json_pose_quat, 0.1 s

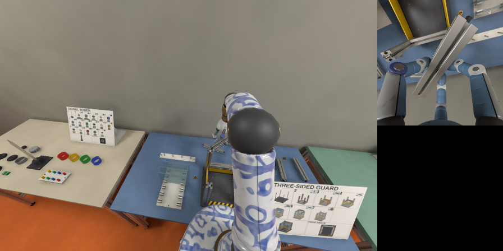R 521 53 311, -3 1 -100, 69 72 -2, 27, tips 0 -28 147, 14 12 143, -14 12 144. Base. Camera 23 164 854, 73 12 -67, 16 -99 0
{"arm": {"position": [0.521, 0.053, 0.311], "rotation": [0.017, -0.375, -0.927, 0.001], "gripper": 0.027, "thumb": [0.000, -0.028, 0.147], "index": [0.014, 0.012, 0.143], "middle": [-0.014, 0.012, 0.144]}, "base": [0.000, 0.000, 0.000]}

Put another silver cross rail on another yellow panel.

{"arm": {"position": [0.497, 0.065, 0.311], "rotation": [0.024, -0.302, -0.953, 0.007], "gripper": 0.013, "thumb": [0.000, -0.016, 0.142], "index": [0.010, 0.004, 0.140], "middle": [-0.010, 0.005, 0.140]}}
